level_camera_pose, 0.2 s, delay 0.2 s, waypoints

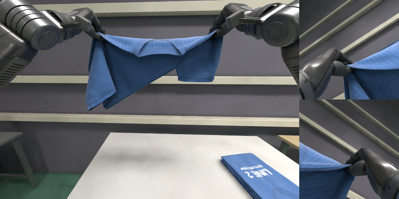R 234 -112 458, -12 34 93, -5 -94 34, 0, tips 13 43 124, 22 50 125, 3 51 127, -12 47 122, -28 49 109. L -186 -110 479, 21 35 92, -7 94 -34, 0, tips 17 -41 125, 22 -55 127, 2 -49 126, -12 -47 122, -27 -48 109. Base. Head 3 17. Camera 723, 0 30 96, 100 0 0
R559472365488534593495406534000t500500500i500500500m500500500r500500500l500500500 L454473370521535592493594466000t500500500i500500500m500500500r500500500l500500500 B500500500 E500500

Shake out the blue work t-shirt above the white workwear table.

R558472365488536593496407535000t508539476i495475486m502484491 L453473370521534592492594467000t501469485i496523490m503509495l500499500 E500498
